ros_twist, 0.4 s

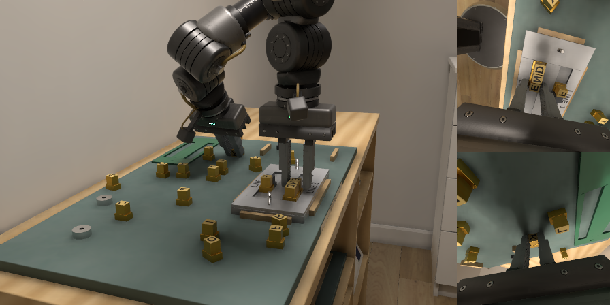R 576 -139 32, -6 -56 -82, 99 -11 0, 16. L 378 49 53, 0 -1 -100, 100 7 0, 23. Base. Camera 165 732 307, 42 -86 -28, -90 -43 -3

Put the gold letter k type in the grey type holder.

right_twist: {linear: {x: 0.000, y: 0.000, z: 0.016}, angular: {x: 0.00, y: 0.00, z: 0.00}}
right_gripper: {position: 0.000}
left_twist: {linear: {x: 0.001, y: 0.001, z: 0.018}, angular: {x: 0.00, y: 0.00, z: 0.00}}
left_gripper: {position: 0.023}
cmd_vel: {linear: {x: 0.000, y: 0.000}, angular: {z: 0.000}}
